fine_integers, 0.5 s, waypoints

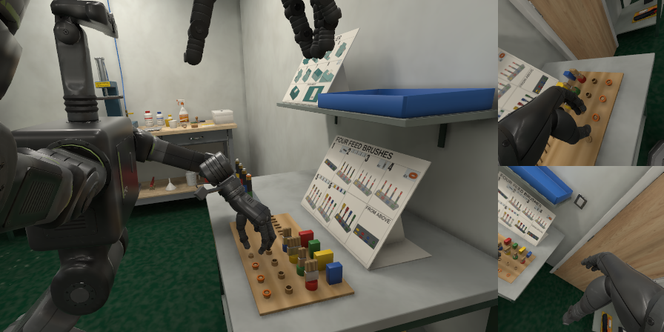R 325 -424 497, 1 0 -100, 100 -1 1, 96, tips 15 -12 123, 21 106 124, 4 106 125, -13 107 122, -28 104 102. L 379 -90 65, -1 0 -100, -78 63 1, 27, tips 15 -26 125, 23 -68 125, 7 -68 125, -10 -40 66, -21 -39 60. Base. Camera 255 -701 462, 19 94 -28, 97 -22 -7
32469,-42448,49689,22274,22084,113,9600,1496,-1204,12306,2111,10566,12424,396,10634,12532,-1254,10669,12162,-2814,10436,10222,37860,-9047,6539,13549,-28270,-56,2727,1529,-2585,12472,2331,-6794,12528,676,-6829,12513,-965,-4002,6579,-2091,-3933,5975,0,0,0

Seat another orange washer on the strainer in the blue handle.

32458,-42375,49711,22263,22075,109,9600,1492,-1200,12307,2113,10562,12425,393,10631,12533,-1256,10666,12164,-2816,10434,10224,37556,-10422,5153,13355,-28423,36,2731,1544,-2581,12470,2329,-6799,12526,674,-6834,12510,-970,-3994,6565,-2067,-3935,5991,1,-4,-1
